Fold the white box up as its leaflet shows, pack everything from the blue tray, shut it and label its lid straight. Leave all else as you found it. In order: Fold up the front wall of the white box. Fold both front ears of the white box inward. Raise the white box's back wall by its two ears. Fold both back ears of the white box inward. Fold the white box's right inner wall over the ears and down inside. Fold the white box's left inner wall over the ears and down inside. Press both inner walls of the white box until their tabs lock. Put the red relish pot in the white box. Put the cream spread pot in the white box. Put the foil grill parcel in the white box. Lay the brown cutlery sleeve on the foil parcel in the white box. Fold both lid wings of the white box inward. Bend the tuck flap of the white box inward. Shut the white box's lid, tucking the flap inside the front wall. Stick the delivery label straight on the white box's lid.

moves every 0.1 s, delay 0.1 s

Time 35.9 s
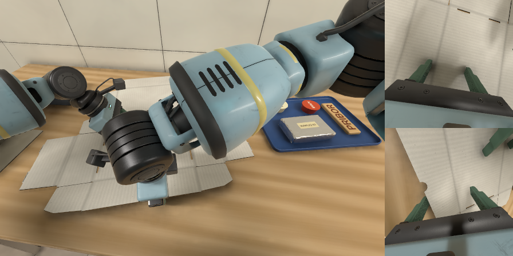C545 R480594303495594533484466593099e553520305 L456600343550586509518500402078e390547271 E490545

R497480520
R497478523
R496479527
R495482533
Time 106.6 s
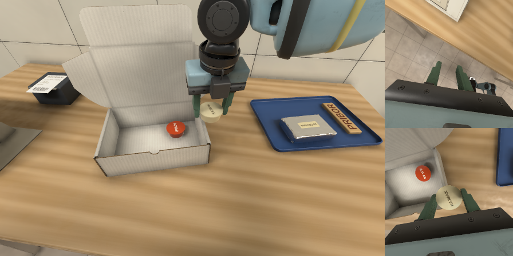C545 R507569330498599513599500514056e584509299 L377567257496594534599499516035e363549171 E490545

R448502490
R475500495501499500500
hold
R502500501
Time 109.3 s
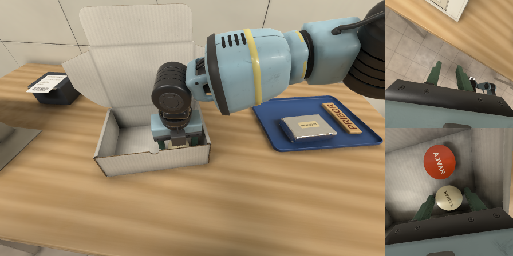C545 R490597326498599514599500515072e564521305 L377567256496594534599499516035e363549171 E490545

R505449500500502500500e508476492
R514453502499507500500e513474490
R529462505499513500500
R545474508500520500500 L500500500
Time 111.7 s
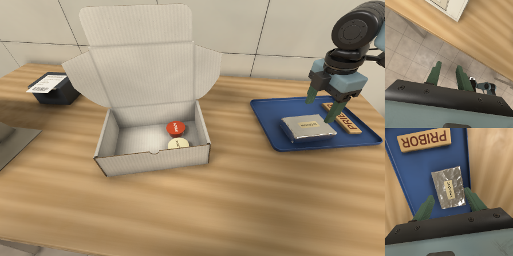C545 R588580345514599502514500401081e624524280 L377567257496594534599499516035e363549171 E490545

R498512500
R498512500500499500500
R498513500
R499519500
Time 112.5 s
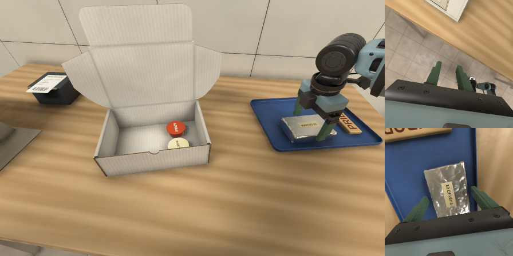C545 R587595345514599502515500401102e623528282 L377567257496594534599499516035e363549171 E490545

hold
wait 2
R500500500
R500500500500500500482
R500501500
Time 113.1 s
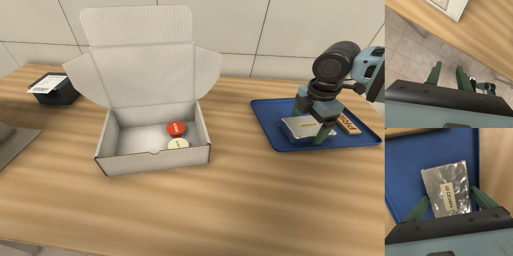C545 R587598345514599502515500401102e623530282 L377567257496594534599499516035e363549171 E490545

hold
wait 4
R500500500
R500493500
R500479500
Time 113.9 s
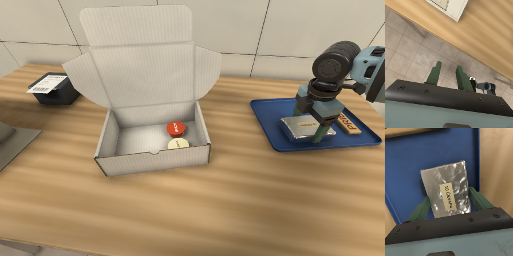C545 R587598345514599502515500401090e623530282 L377567257496594534599499516035e363549171 E490545

R496466500501498500500
R488460498501496500500
R475464495500492500500e492484503
R461471492499486500500e486483508
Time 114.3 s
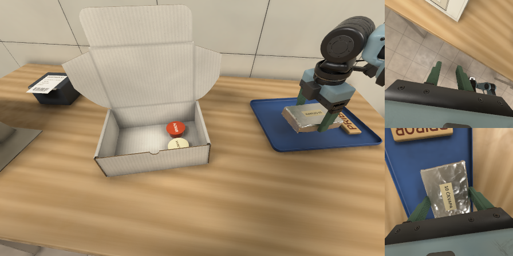C545 R583584344513599503520501402090e623526281 L377567257496594534599499516035e363549171 E490545

R449478490500481500500e481484512
R442482489500479500500e476484515
R439485487500478500500e471486518
R438485487500477500500e469488518
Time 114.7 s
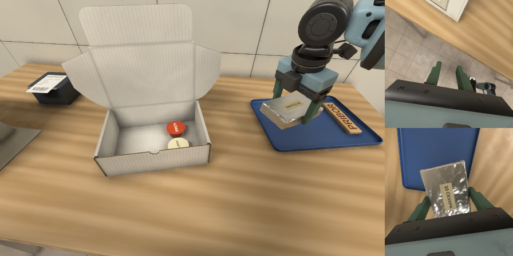C545 R561575340513599506546500411090e615519286 L377567256496594534599499516035e363549171 E490545

R438486488500477500500e466489518
R437487489500477501500e462488517
R437490491500477501500e457489517
R437494493500477500500e455493516
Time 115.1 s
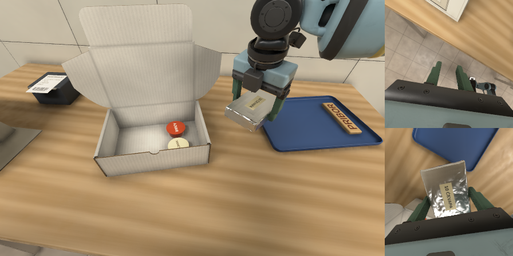C545 R534569335509599510574500433090e600514294 L377567256496594534599499516035e363549171 E490545

R436498494500477500500e452496515
R436500496500478500500e449499513
R435501497500478500500e447503511
R435501497500477500500e447504507
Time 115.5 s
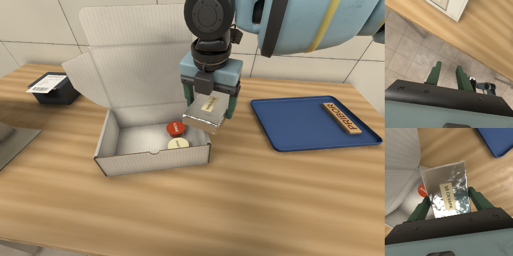C545 R507569332506599512592500461090e579512301 L377567256496594534599499516035e363549171 E490545

R436501497501477501500e446505504
R436500497501477501500e444506500
R436501497500477500500e443510496
R436501497500477500500e441511491
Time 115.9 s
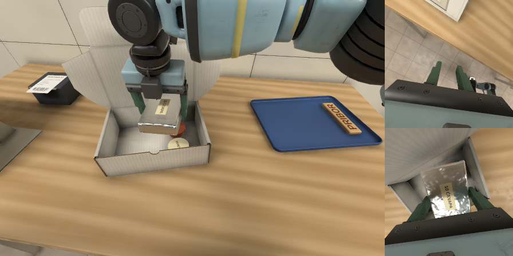C545 R479570331501599513600500495090e556514303 L377567257496594534599499516035e363549171 E490545

R451501497501483500500e455509490
R476499499501492501500e479503494
hold
hold
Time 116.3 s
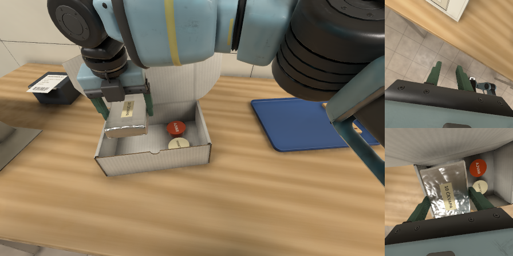C545 R462570330498599513599500516090e537518300 L377567257496594534599499516035e363549171 E490545

hold
hold
R500513502
R500527504
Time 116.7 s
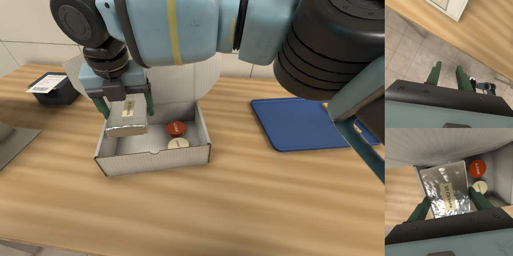C545 R462571331497599514599501515090e537518300 L377567257496594534599499516035e363549171 E490545

R500537503
R500538502
R500538501e499518504
R500534500e498513503
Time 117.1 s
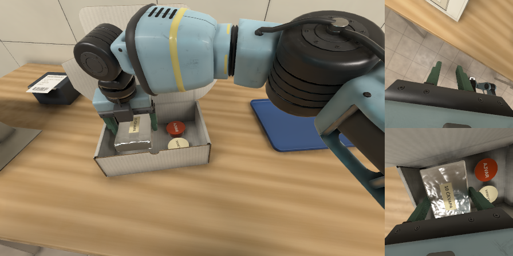C545 R462587332497599513599501515090e537526302 L377567257496594534599499516035e363549171 E490545

R500527500
R500520500
R500510500
hold
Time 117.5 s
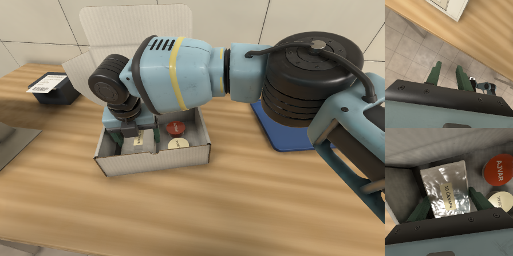C545 R462598332497599513599501515090e536531303 L377567257496594534599499516035e363549171 E490545

hold
R500502499500500500514
hold
hold
hold
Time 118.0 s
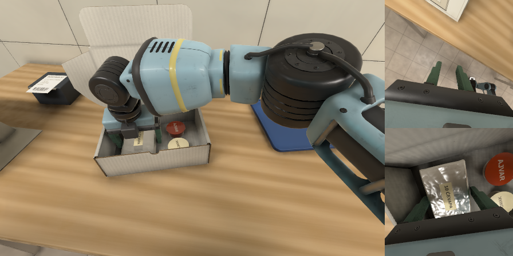C545 R462598332497599514599501515104e536532303 L377567257496594534599499516035e363549171 E490545

hold
hold
R500491500
R500474500
R502459500
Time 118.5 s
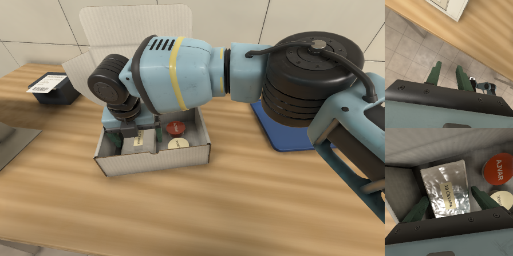C545 R462595332497599514599501515104e537531303 L377567257496594534599499516035e363549171 E490545

R504452500
R512455501e510475498
R524463501500501499500e523476500
R541474502e540480504
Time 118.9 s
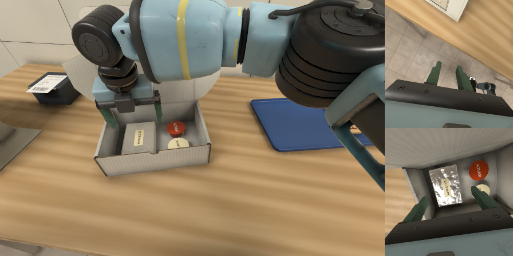C545 R466576332497599514599500515104e540522302 L377567257496594534599499516035e363549171 E490545

R555486503500501500500e553487507
R563494504499502500500e562493505
R566496504499502500500e564497501
R566497503500502500500e562498496
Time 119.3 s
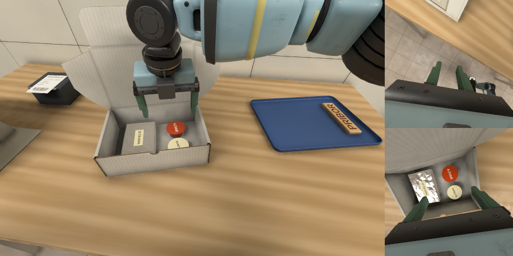C545 R490570333498599514599500513104e561516304 L377567257496594534599499516035e363549171 E490545

R567498503e562500491
R567498503499502499500e559502487
R567498504e557506484
R566499506499502500500e553507481
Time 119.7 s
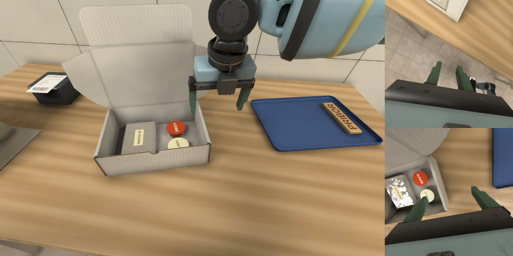C545 R518569334498599514599500510104e588515300 L377567256496594534599499516035e363549171 E490545

R566502509e551510478
R566504511500502499500e544512478
R565507514e539514478
R564508516500502499500e535513477
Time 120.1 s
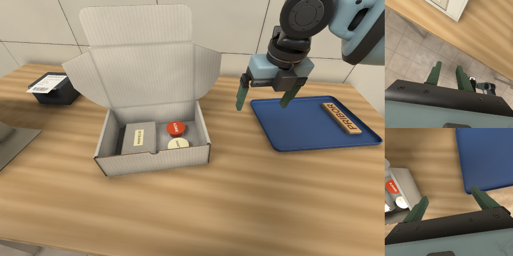C545 R546570338498599514600500508104e610520291 L377567257496594534599499516035e363549171 E490545

R564508516e530513478
R564508516500502500500e527513478
R564508516e522513481
R564508516500502500500e519512482
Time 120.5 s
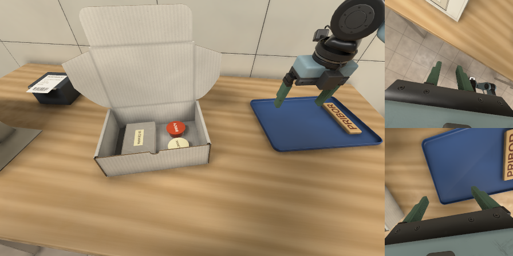C545 R574574345498599514600501505104e624526281 L377567257496594534599499516035e363549171 E490545

R563508516500502499500e514510486
R564508516500502499500e511508488
R564508516e508507491
R564508516500502500500e504504496
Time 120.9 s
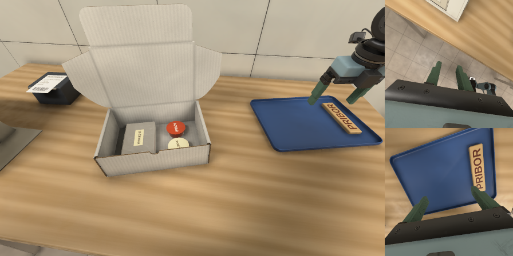C545 R601577352499599514600501503104e630530274 L377567257496594534599499516035e363549171 E490545

R563508516
R549506512500501499500
R523503506
hold
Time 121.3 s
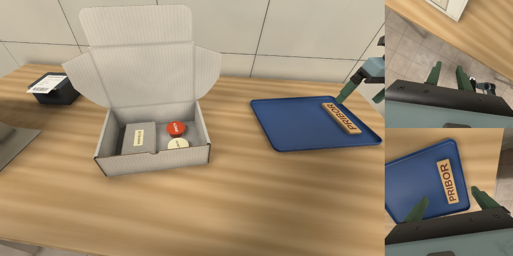C545 R624580357499599513600501501104e631532274 L377567257496594534599499516035e363549171 E490545

hold
hold
R500500500
R500503501500500500460
R498518504500499500460
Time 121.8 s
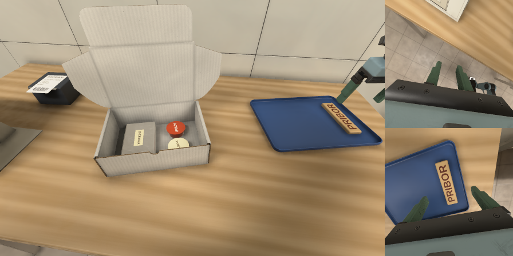C545 R625580358500599514600500501104e631532274 L377567257496594534599499516035e363549171 E490545

R495534507500499500460
R496538507500499500464
R497533505
R498525503501499500500e499505503
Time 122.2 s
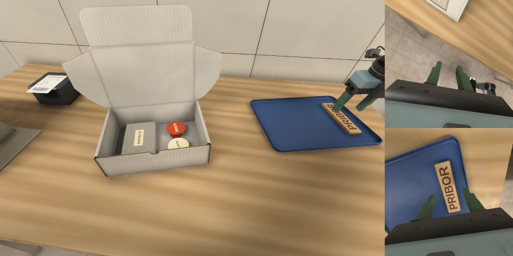C545 R623591360499599513600500503060e630536276 L377567257496594534599499516035e363549171 E490545

R499518501
R499509500
hold
hold
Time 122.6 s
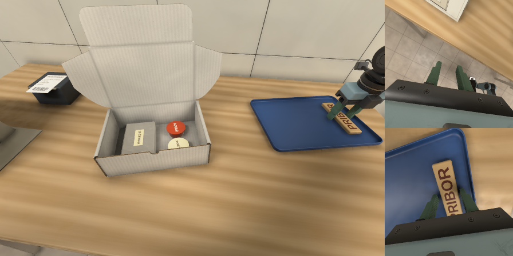C545 R623599361499599514600500504052e629538277 L377567257496594534599499516035e363549171 E490545

R500500500500500500481
R500501500
hold
hold
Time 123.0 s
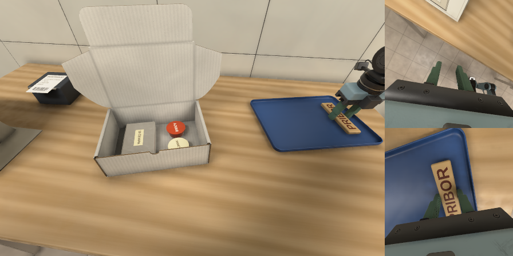C545 R623599361499599514600500504039e629538277 L377567257496594534599499516035e363549171 E490545

hold
R501501500500500500494
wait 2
R500499500
R500487500
R499473500
R495464499500498500500
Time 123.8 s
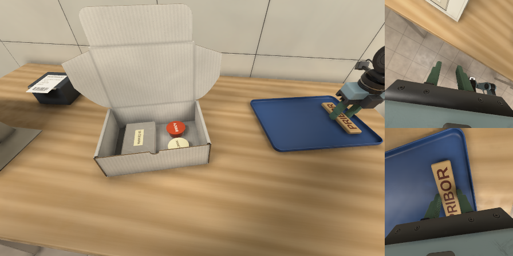C545 R623598360499599514600500503038e630537276 L377567257496594534599499516035e363549171 E490545

R489463497499496500500
R475468493499492500500
R460475489500488500500e501489496
R447483485500484500500e500490498
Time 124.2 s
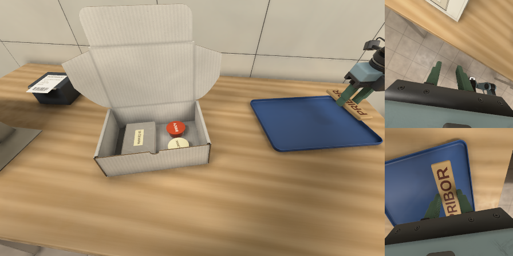C545 R617583359498599514599500510038e630533276 L377567257496594534599499516035e363549171 E490545

R438488483500480500500e497494503
R435491482499479500500e494495506
R434492481499479501500e491492509
R434491481499479501500
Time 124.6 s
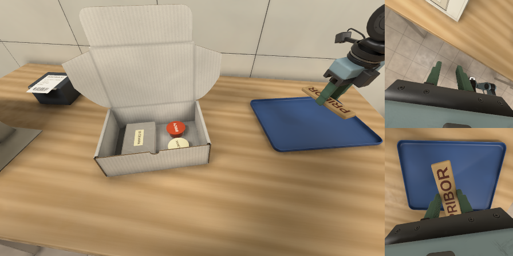C545 R592577352496599513593499536038e629530276 L377567257496594534599499516035e363549171 E490545

R434490482500479501500
R434492482500480501500e480490518
R434492481500480500500e476489520
R434491481500479500500e471488522
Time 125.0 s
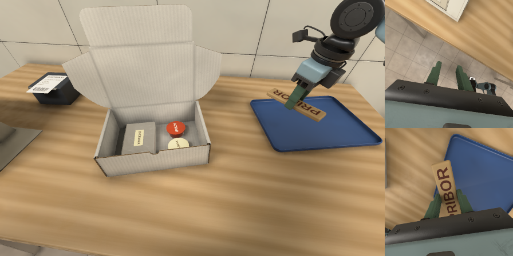C545 R564573344491599511578500563038e622526283 L377567257496594534599499516035e363549171 E490545

R435491482499479501500e468488522
R435493485500479501500
R433495487500479500500
R432498490500480500500e451494524
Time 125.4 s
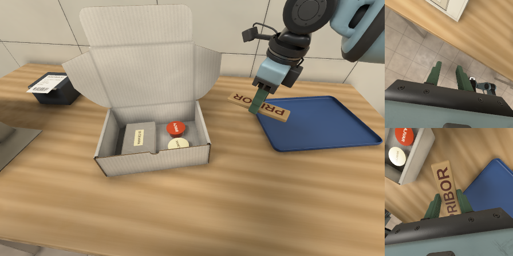C545 R536569336488599508554500584038e608521292 L377567257496594534599499516035e363549171 E490545

R432500492500480501500e448495521
R432502493500480501500e446498518
R433502494500480500500e442501515
R432502495500479500500e438502511
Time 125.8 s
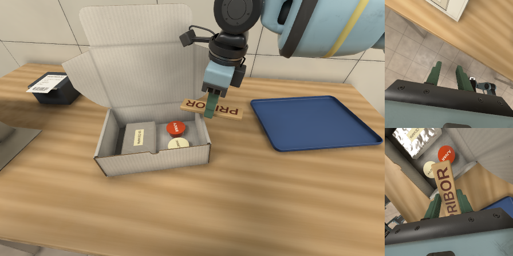C545 R507569333486599503527500596038e586519302 L377567257496594534599499516035e363549171 E490545

R432503495501479500500e436504506
R432502494501480501500e434505501
R437502494501481501500e437506496
R461500497501488501500
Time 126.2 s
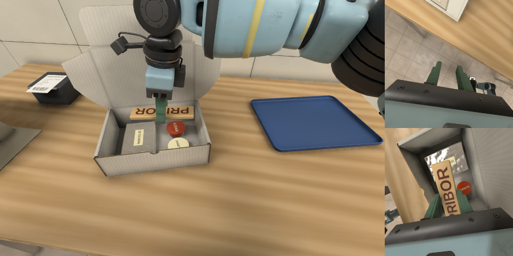C545 R478570330486599499496501600038e557521305 L377567256496594534599499516035e363549171 E490545

R487501500
hold
R502500501
hold
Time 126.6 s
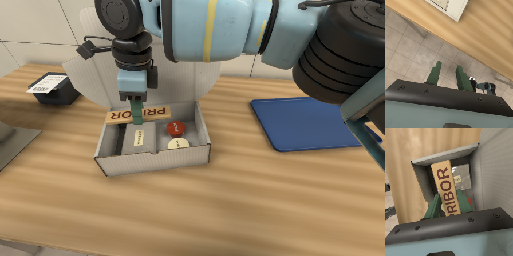C545 R467570329486599498485500599038e547522304 L377567257496594534599499516035e363549171 E490545

hold
R500511499
R500523497
R500532497500499500500
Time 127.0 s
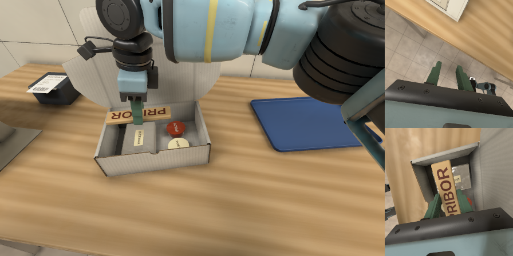C545 R468572329486599498486500599038e547523304 L377567257496594534599499516035e363549171 E490545

R500532499
R500531499e500513503
R500528500
R500523500
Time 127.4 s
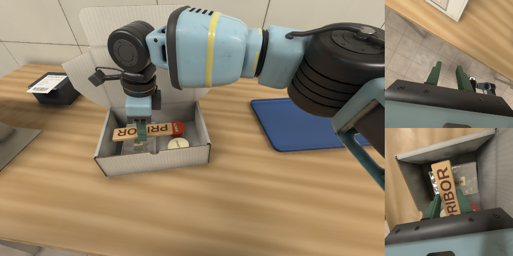C545 R467585328486599498485500599038e548530306 L377567257496594534599499516035e363549171 E490545

R500517500
R500509500
hold
hold
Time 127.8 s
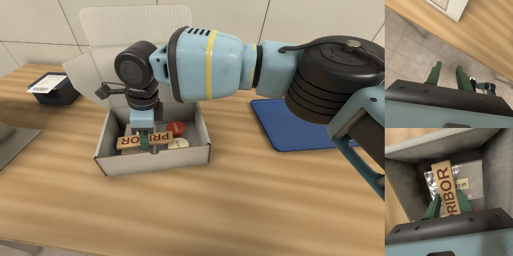C545 R467592328485599498485500599038e548533306 L377567257496594534599499516035e363549171 E490545

hold
R500503500500500499516 L515491523498509501514
L531482546496518502500
L538478556495521503500
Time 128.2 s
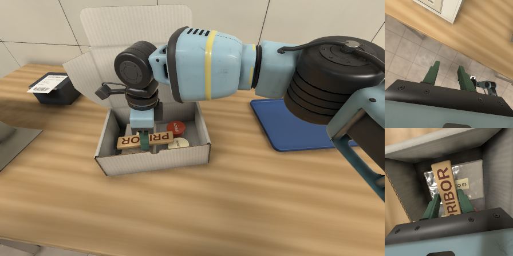C545 R467592329486599498485500599049e548533307 L381564263498595533600500507049e361547176 E490545

R501500500 L538478555496521502500
R501485500 L537478554496522502500
R501468501 L537478554496522502500e509472574
R505454502500502501500 L538478554496521502500e517471571
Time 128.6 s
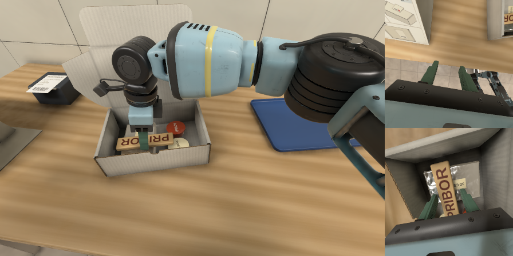C545 R468588328486599498485500599054e548532306 L398555286504597525597503475049e357534209 E490545

R512450504500504500500e510472496 L538478554496521502500e524474568
R524452508500507500500e519472497 L538478555496522502500e531477566
R535456513500510500500 L538478554496522502500e538476562
R545459516500514500500 L537478555497522502500
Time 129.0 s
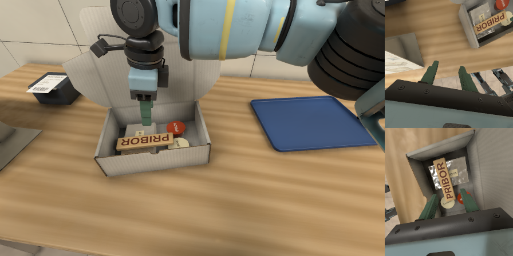C545 R475568331486599499493500600054e553521305 L414546310508598516584502445049e367523239 E490545

R550461517499515499500 L534480554497522502500
R549464517499514499500 L526486550498525502500
R546467516500514499500e531484492 L517491546499528502500
R540471514500512499500e524485492 L508497539500528501500
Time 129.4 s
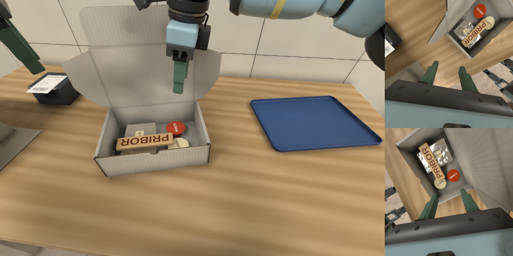C545 R495552338487599502514500599054e568514303 L427538332510599507559500419049e388516262 E490545

R533476512500509499500e517490494 L501501532500527501500
R528480512500507500500e513492495 L496503529501527501500
R526482514 L495504525501523501500
R524483521500495499500 L496503514501513501500
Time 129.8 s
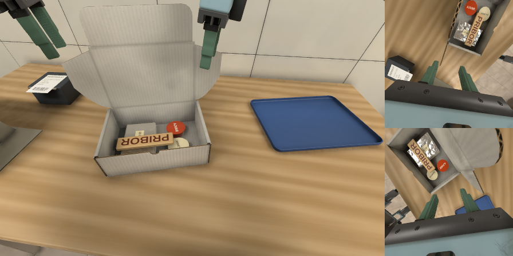C545 R510541344487599503527500596054e576509300 L428538345512599502522500403049e406514274 E490545

R518488528500486499500
R506496530500477499500
R498502530500472499500
R496504525500475500500
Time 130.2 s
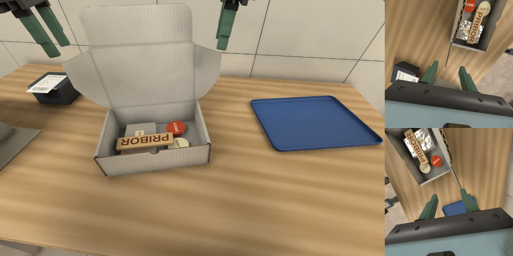C545 R516537355487599500502500600054e572509301 L428538347512599502515500401049e411514276 E490545

R498503513501486500500
R499501504
hold
hold
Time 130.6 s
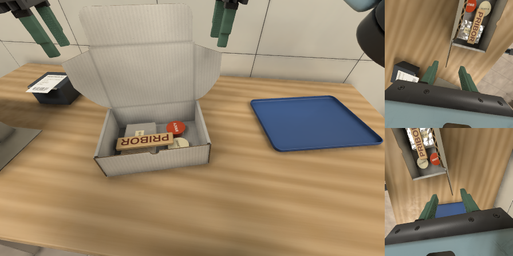C545 R515538360487599498484500599054e562511302 L428538347511599502516500401049e411514276 E490545

R498513502499500500496 L500512502498500500500
R497525503498500499500 L501524503
R497531505497500499500e499512504 L502530505497500499500
R497527504497500500500 L501527504
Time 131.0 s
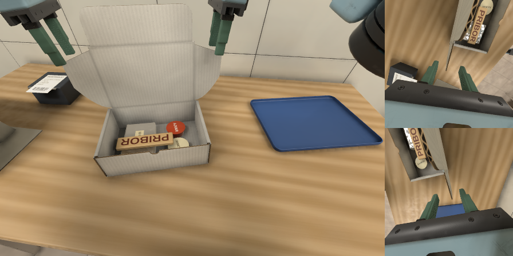C545 R514545361488599496484502599050e562513303 L428545348511599500515498401049e410516277 E490545

R498516502 L501516502
L500506500499500500500
hold
hold
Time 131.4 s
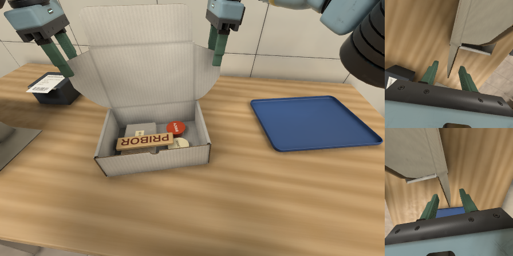C545 R513551362488599494484504599050e561517304 L428551349512599498516496401049e410520278 E490545

R500500500500500500460 L500500500500500500460
R500500500500500500460 L500500500500500500460
R500500500500500500460 L500500500500500500460
R500500500500500500471 L500500500500500500466
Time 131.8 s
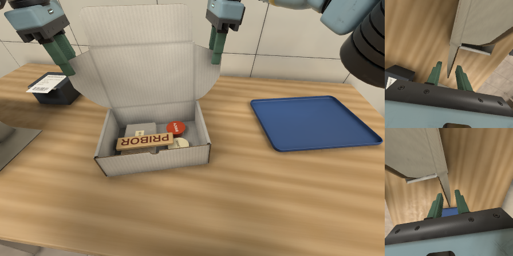C545 R513551362488599494484504599022e561517304 L428551349512599498516496401027e410520278 E490545

hold
hold
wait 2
R500500500500501500500 L500500499500499500500
R500500498500506499500 L501500497500494500500
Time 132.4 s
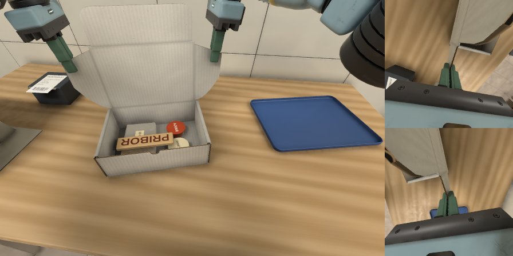C545 R513551362488599494484504599002e561517304 L428551349512599498516496401001e410520278 E490545

R500500495500513499500 L502499495500487501500e488498493
R499500489501525499500 L504499490500475501500e480497490
R498499484501536499500 L507499486500464501500e476496487
R495500482501542499500e522488494 L511499484501458501500e476494485
